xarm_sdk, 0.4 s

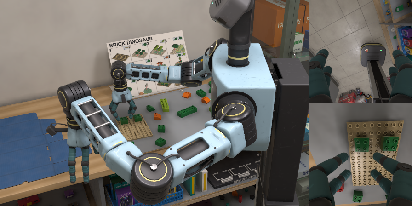R 492 -403 75, -2 -2 -100, -93 -36 2, 43, tips 19 -29 131, 19 30 131, -19 27 130, -19 -28 130. L 489 228 297, 0 0 -100, 0 -100 0, 112, tips 19 66 131, 19 -66 131, -19 -66 131, -19 66 131. Base. Camera 184 1136 1012, 9 -87 -49, -100 -9 -4
right.set_servo_cartesian([492.3, -403.1, 75.1, 178.9, -0.5, -69.1])
right.set_gripper_position(329)
right.move_thumb(18.7, -29.4, 130.7)
right.move_index(18.6, 30.0, 130.9)
right.move_middle(-18.6, 27.5, 130.5)
right.move_ring(-18.6, -27.6, 130.4)
left.set_servo_cartesian([489.5, 228.3, 297.0, -180.0, 0.2, 0.0])
left.set_gripper_position(850)
left.move_thumb(18.6, 66.1, 131.0)
left.move_index(18.6, -66.1, 131.0)
left.move_middle(-18.6, -66.1, 131.0)
left.move_ring(-18.6, 66.2, 131.0)
base.move(0.0, 0.0, 0.0)

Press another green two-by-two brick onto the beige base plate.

right.set_servo_cartesian([464.0, -282.3, 101.3, 179.5, 0.0, -76.8])
right.set_gripper_position(331)
right.move_thumb(18.7, -30.2, 131.4)
right.move_index(18.6, 29.8, 130.5)
right.move_middle(-18.6, 29.6, 131.0)
right.move_ring(-18.6, -29.8, 130.9)
left.set_servo_cartesian([489.4, 228.5, 296.8, -180.0, 0.2, 0.0])
base.move(0.1, -0.1, 0.0)
